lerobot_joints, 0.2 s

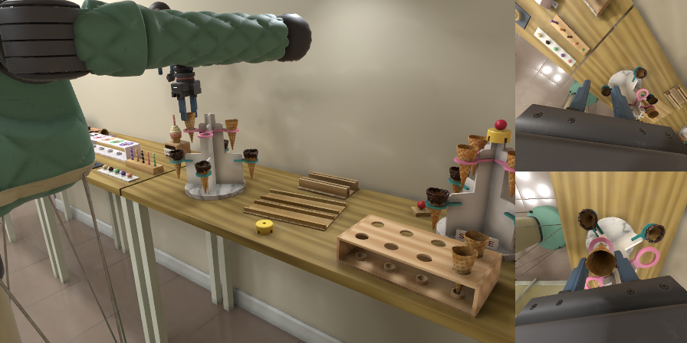R joints 89 10 -95 103 -93 85 -16, 625 206 281, 0 -1 -100, 94 33 -1, 49. L joints 110 69 -104 116 -82 91 85, 672 413 423, -1 0 -100, 64 -77 -1, 39. Torso joints 856. Base. Camera -132 -1004 555, 62 71 -33, 74 -67 -4
{"right_j1.pos": 88.6, "right_j2.pos": 9.6, "right_j3.pos": -95.1, "right_j4.pos": 103.2, "right_j5.pos": -92.8, "right_j6.pos": 85.4, "right_j7.pos": -15.5, "right_grip.pos": 44, "left_j1.pos": 110.2, "left_j2.pos": 69.4, "left_j3.pos": -104.3, "left_j4.pos": 115.7, "left_j5.pos": -82.1, "left_j6.pos": 91.3, "left_j7.pos": 85.1, "left_grip.pos": 35, "t1.pos": 856.4, "forward.pos": 0.0, "left.pos": 0.0, "turn_left.pos": 0.0}

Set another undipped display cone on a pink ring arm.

{"right_j1.pos": 88.3, "right_j2.pos": 9.5, "right_j3.pos": -96.5, "right_j4.pos": 103.1, "right_j5.pos": -93.6, "right_j6.pos": 84.0, "right_j7.pos": -15.5, "right_grip.pos": 41, "left_j1.pos": 110.4, "left_j2.pos": 69.4, "left_j3.pos": -104.2, "left_j4.pos": 115.7, "left_j5.pos": -81.9, "left_j6.pos": 91.5, "left_j7.pos": 85.1, "left_grip.pos": 35, "t1.pos": 853.7, "forward.pos": 0.0, "left.pos": 0.0, "turn_left.pos": 0.0}
